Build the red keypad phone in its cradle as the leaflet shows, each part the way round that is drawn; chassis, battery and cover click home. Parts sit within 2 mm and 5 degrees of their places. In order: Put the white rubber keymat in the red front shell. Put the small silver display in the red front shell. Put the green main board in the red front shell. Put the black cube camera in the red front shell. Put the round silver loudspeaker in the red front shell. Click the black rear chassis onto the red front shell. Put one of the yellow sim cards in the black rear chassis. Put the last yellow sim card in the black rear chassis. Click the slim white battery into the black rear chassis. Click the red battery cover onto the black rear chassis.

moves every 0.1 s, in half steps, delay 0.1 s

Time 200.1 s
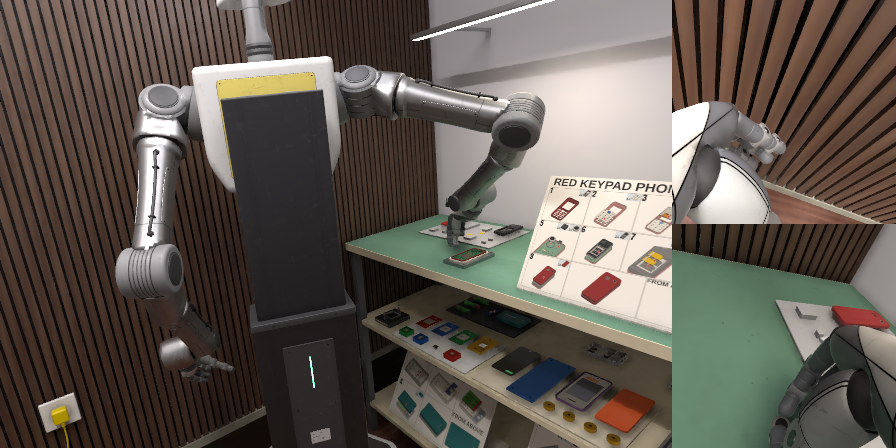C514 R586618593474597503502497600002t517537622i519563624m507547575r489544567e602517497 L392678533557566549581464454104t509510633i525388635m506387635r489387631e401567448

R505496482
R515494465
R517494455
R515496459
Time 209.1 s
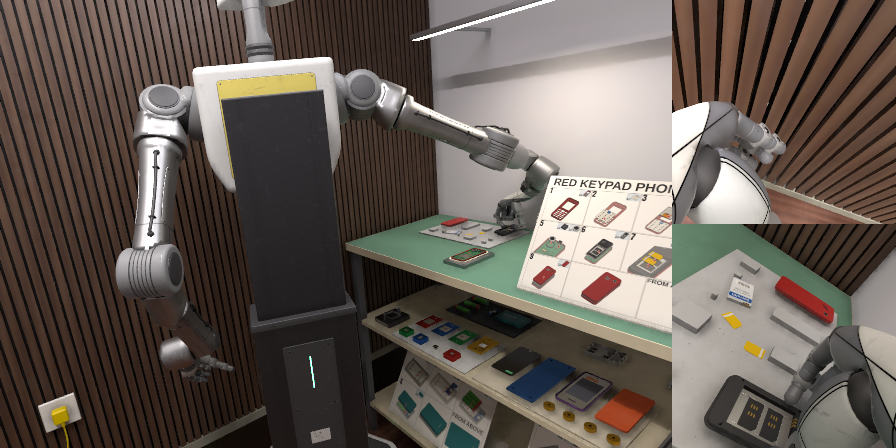C514 R642615611493600496448500586024t515521623i517576623m507548577r489544569e603535536 L392678533557566549581464454104t509510633i525388635m506387635r489387631e401567448

R498488500t501508498i501493499m500500497r500500497
R498484500t501509499i501491498m500500497r500500497
R498486500t501509498i501490497m500500497r500501497
R498490500t501510498m500500497
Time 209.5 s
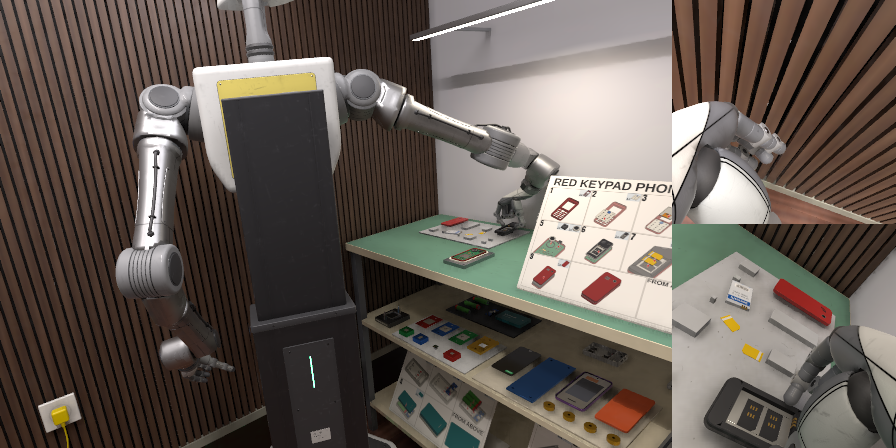C514 R642613610493600496448500586024t515522622i517576624m507548573r489544565e603534535 L392678533557566549581464454104t509510633i525388635m506387635r489387631e401567448

Rt501511497i502489496m500500497r500501498
Rt501511497m500500497r500501498
hold
R494494498t501511498m500501498r500501498
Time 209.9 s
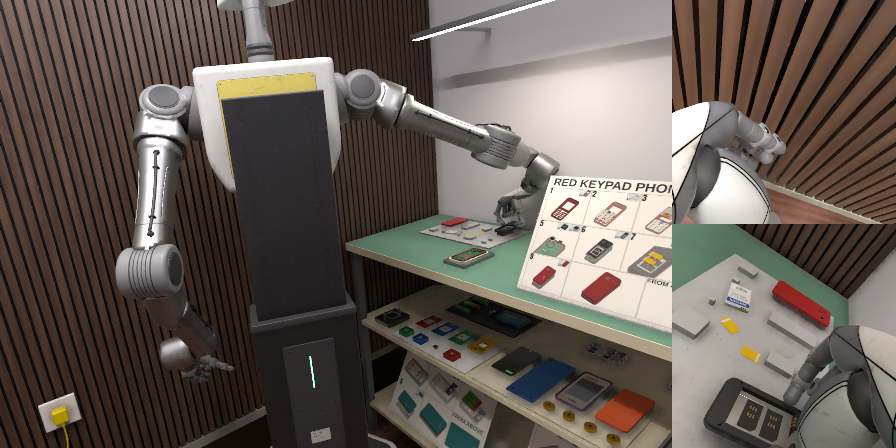C514 R642612610493600496448500586024t515522622i517576624m507548570r489545562e603534535 L392678533557566549581464454104t509510633i525388635m506387635r489387631e401567448

R479482482
R463470463500500502500
R442470442e501476400
R427478427500500504500e494476387
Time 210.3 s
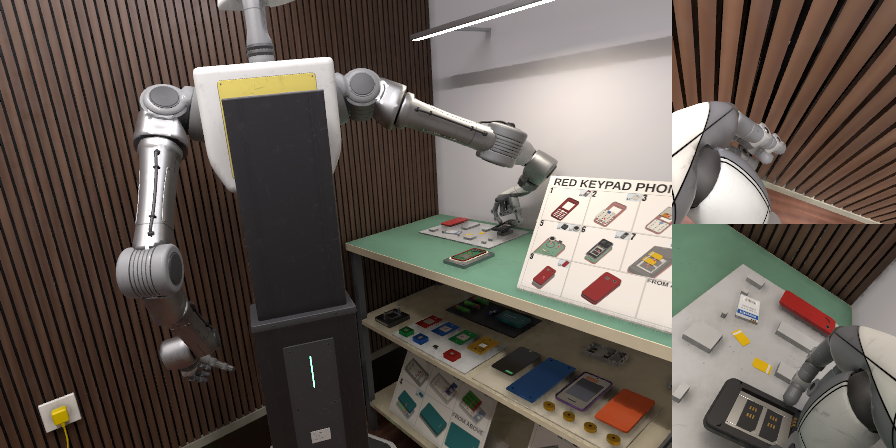C514 R637608606493600496448500586024t515522622i517576624m507549568r489546561e604532527 L392678533557566549581464454104t509510633i525388635m506387635r489387631e401567448

R418488418e486480387
R418492416500500504500
R418494418500500504500
R416498420498500506500
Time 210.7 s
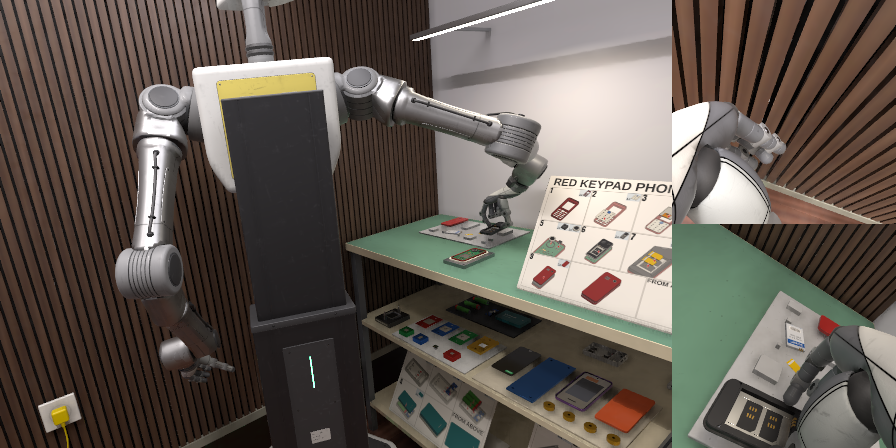C514 R621606589492600495449500586024t515522622i517576624m507549568r489546561e601527503 L392678533557566549581464454104t509510633i525388635m506387635r489387631e401567448

R416502420
R416506420500498506500
R416506420500498506500e438516415
R419506426e418548420
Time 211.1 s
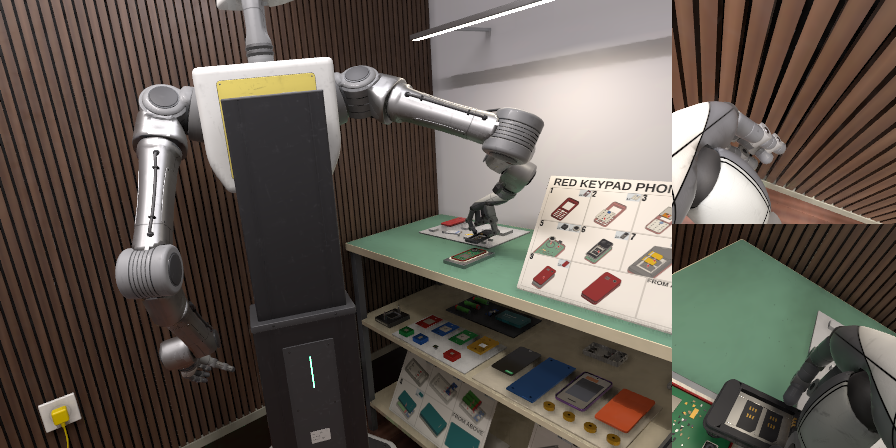C514 R604606572489599495448499585024t515522622i517576624m507549568r489546561e593524484 L392678533557566549581464454104t509510633i525388635m506387635r489387631e401567448

R432514439498500504500e410566437
R447522454e429552459
R470524476e461530483
R488522493
